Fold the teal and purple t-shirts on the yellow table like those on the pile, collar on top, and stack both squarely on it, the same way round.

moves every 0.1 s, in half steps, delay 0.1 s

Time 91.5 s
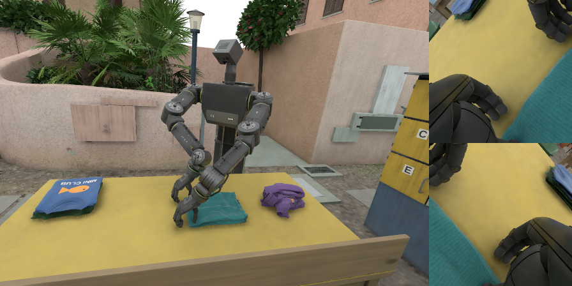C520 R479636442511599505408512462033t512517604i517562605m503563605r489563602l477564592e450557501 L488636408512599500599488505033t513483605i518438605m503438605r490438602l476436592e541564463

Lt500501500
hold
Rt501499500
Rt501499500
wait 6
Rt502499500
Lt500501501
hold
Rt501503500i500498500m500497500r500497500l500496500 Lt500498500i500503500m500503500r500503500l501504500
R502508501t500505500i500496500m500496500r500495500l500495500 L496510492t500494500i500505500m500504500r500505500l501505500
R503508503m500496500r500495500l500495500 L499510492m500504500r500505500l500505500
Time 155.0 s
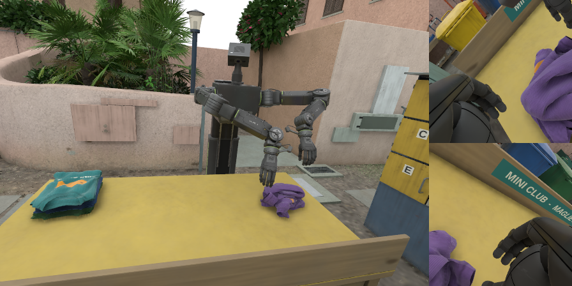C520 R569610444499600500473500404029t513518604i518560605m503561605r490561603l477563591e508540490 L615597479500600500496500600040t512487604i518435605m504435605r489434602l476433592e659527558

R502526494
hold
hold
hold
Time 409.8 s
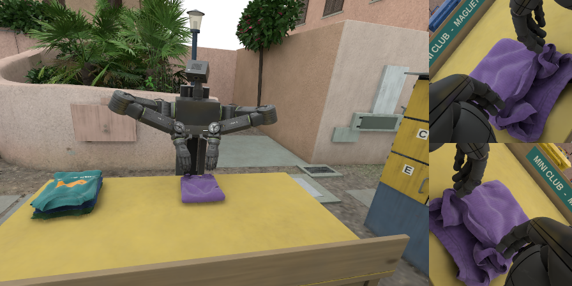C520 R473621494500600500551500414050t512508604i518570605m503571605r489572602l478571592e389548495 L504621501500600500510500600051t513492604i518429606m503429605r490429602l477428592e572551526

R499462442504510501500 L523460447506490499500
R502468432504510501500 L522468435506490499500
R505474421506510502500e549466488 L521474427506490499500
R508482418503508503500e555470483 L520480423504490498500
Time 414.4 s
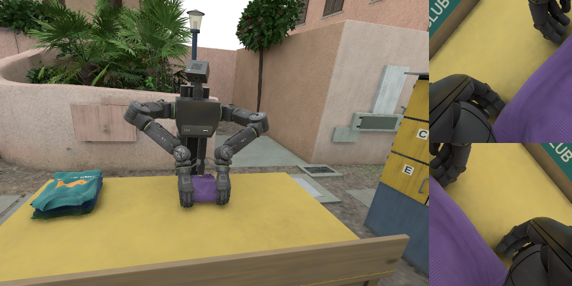C520 R483636442495599512537513408051t512507605i517571605m503571605r489572602l477573592e410558487 L517636449500599513496487599051t513492604i518429606m503429605r490429602l477427592e560562517

hold
Rt501501499 Lt499500501
hold
Rm500500501
Ri500501501
hold
Lt500500499i500499499
R496512502 L497508500
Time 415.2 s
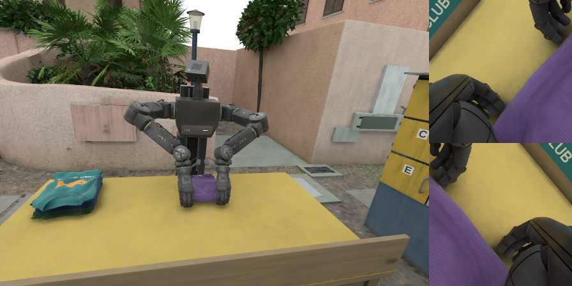C520 R483636442496599511537512408051t513507604i517571606m503571606r489572602l477573592e410558487 L517636449500599512496488599051t513493605i518429605m503429605r490429602l477427592e560562517

hold
Rt501501501i501501500 Lm500499500
Li500500501
hold
Ri501502499
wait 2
Rt500503500i500496500m500496500r500496500l500498500 L499508502t500495500i500504500m500504500r500504500l500503500
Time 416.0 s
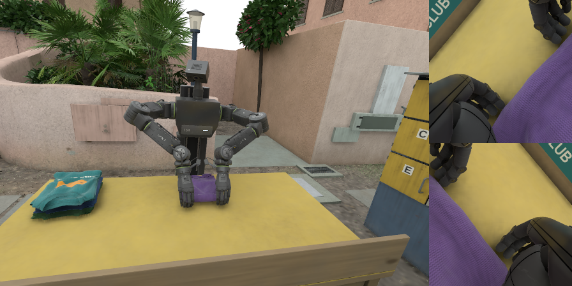C520 R483636442496599511537512408051t513507605i518572605m503571605r489572602l477573592e410558487 L517636449500599512496488599052t513493604i517429605m503428605r490429602l477427592e560562517

R496510505500500500500t500508499i499490500m500490500r500490500l500492500 L499506504t500489500i500509500m500509500r500509500l500508500
R494508508t500510499i499487500m500488500r500488500l500490499 L499506507t500487500i500512500m500512500r500512500l500510499
R492508509t500511499i499488500m500489500r500489500l500491499 L497506510t500488500i500512500m500511500r500511500l500509499
R491508511503500503500t500511500i500496500m500495500r500495500l500496500 L497506510503500500500t500494500i500505500m500505500r500505500l500503500
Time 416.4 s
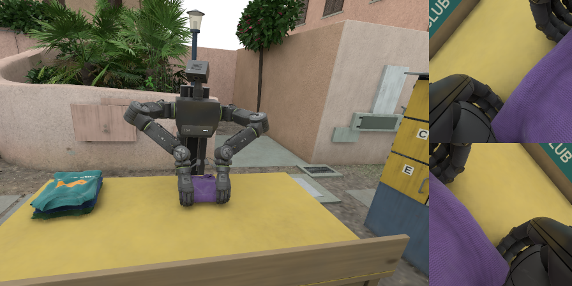C520 R483637442496599511537512408037t512512604i518562605m503561605r489562602l477564592e410558487 L517637450500599512496488599035t513485604i517437606m503438605r490438602l477436592e561562517

R492506509504500501500i500496500m500497500r500497500l500496500 L498504509i500504500m500504500r500503500l500504500
R494508508506500502500t501509498i500496499m500498499r500495500l500493500 L498506509506500499500t500496500
R494508508506500502500t502523494i500487497m500493498r500494500l500492500 L498506509507500501500t500496500
R494508508507500504500t504534486i499481494m500489496r500494500 L498506509508500499500t501492499i500505499m500502500r500506500l500506500
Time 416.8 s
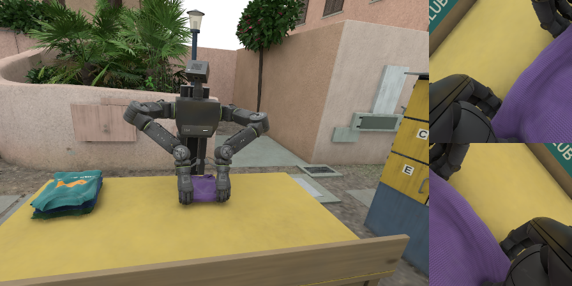C520 R483637444494599514537515408021t513521603i517554604m504556604r489554602l477556592e410558487 L517637451500599515496485599025t512480604i517442606m503443605r490443602l477441592e561562517

R494508508507500504500t504531487m500490497l500496500 L498508509510500500500t502481494i500512497m500506498l500507500
R495508506507500504500t503522490i500487496m500492498r500496500l500496500 L498508509508500499500t503475490i500515495m500508497r500506500
R495506506506500502500t501512496i500490498m500495500r500496500l500496500 L498506506507500501500t502482494i500511497m500506498l500504500
Rt500505499i500493499m500496500r500496500l500496500 Lt500494499i500504499m500502500r500503500l500503500
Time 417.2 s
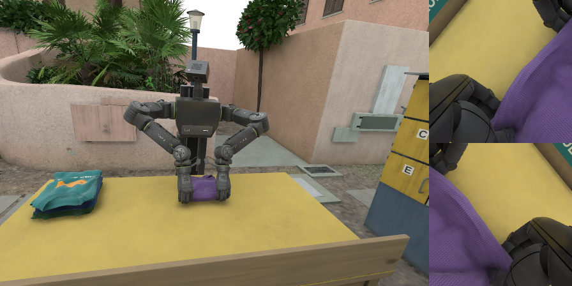C520 R482637445493598517537519409004t514534601i518550604m503550604r489550603l477551592e410558487 L517637453499598519496481598006t514467601i518450604m503448603r490449603l477448592e561562517

R496508505t500502500i500494499m500496500r500495500l500496500 L496506502t500500501i500502500r500503500
Rt499500501i500495499r500495499l500496500 Lt499502501m500501501l500502500
Rt499498501i500496499m500497500 L499508502t499503501i500502500r500503499l500502500
Rt499498501i500497500l500498500 Lt499503501
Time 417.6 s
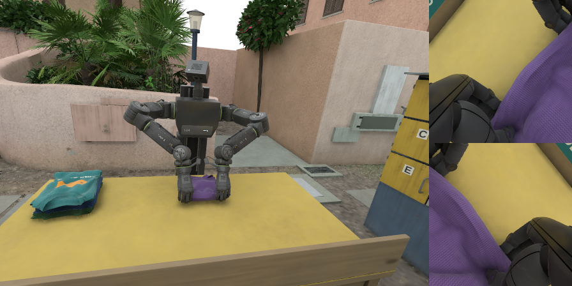C520 R482637445493598518537520409005t514531602i517549605m503548605r489546602l477547592e410558487 L517637453499598520496480598008t514469602i518449605m503448605r490451603l477450592e561562517

Rt499497501i500498500m500499500r500498500 Lt499503501i500501500
Rl500499500 L499506502t499504501l500501500
Rt499498501l500499500
Rt499498501 Lt499504501r500501500
Ri500499500 Li499500500
R495510503t499498501
Lt499503501
R495510503502500501500t499503500i500497499m501498500r501499500 L499506502501500498500t500499501i500502500
R496510502504500501500t500515495i500490496m501495498 L499506502504500498500t500489497i500507498m500503499
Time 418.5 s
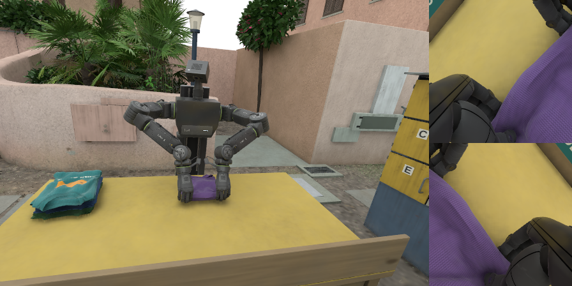C520 R482637445492598518537520409008t514528604i517549606m503548605r489544603l477545592e410558487 L517637453499598520496480598011t513472603i517449605m503449605r490453602l477452592e561562517

R496508502507500504500t502526488i499484493m501491496r500498500l500499500 L499506502507500498500t502480493i500512496m500506498
R496508502510500503500t503532483i499481491m500490495 L497508500508500499500t502475489i500515494m500508497r500501500l500501500
R497508500510498503500i499483492 L497508500510500500500r500502500
R497508500510498503500m501491496l500499500 L498506499510500500500m501507497r500503500l500502500
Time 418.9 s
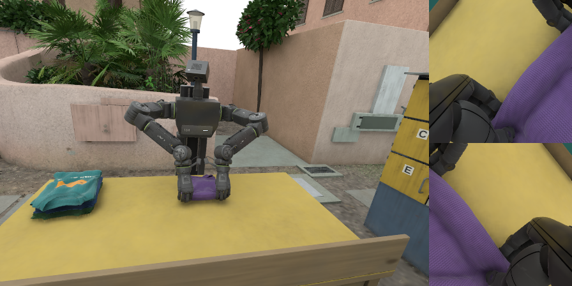C520 R482637446491597522536524410003t514531603i516546604m503546604r489543603l477544592e411558487 L517637453500597524496476597005t514468603i518451604m503451604r490453602l477452592e560562517

R496508502507500504500i500482492m501490496r501498499l500498500 L498506499510500500500t502477489i498514494
R496506502506500502500t504530484 Lm501508497l500502500
R497506503t503531483i499481491m500489495r500497499 Li498515494r500502499
Ri500480491l500499500 Lt502477489
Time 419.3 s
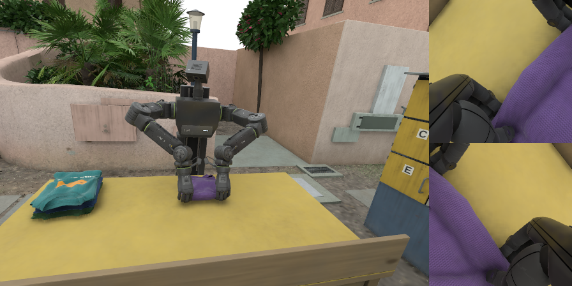C520 R482637446489596526536528411002t514531603i516546605m502545605r490542602l477542592e412559487 L517637453499596528496472596004t514468603i517451604m504452604r490455603l476454592e559563516

Rm503489495r500497500l500499500 Lt503476489r500502500
R496508502 L499506502m500508497r500502500
Rt504532482i499479490l500499500 Lt503476488i501516494l500501500
Rl500499500 Lr500503499
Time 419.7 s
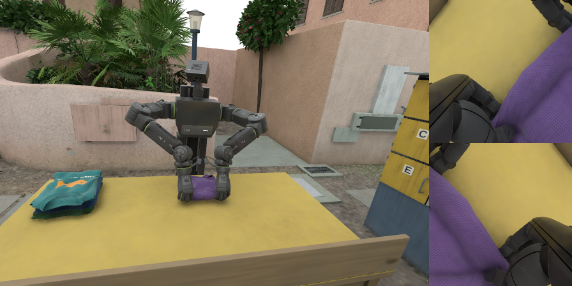C520 R482637446489596526536528411002t515531603i517546605m506544605r489540603l477541592e412559487 L517637453499596528496472596004t513468603i516451605m504452605r489455603l476455592e559563516

Lt503475488
Li497516493m500509496l500501500
hold
Lr501503499
Lt501474487m501509496l501501500
